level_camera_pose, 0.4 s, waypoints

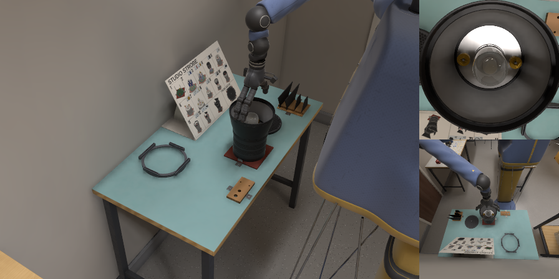R 174 1061 1460, -2 100 -2, -52 -3 -85, 152, tips 0 -111 164, 15 110 164, -15 111 164. Base. Camera 2070, 0 65 76, 100 0 0
R543765615498600498448497415152t500500500i500500500m500500500 B500500500

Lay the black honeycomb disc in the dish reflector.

R545761619498600498448497415152t500512509i500489509m500487510
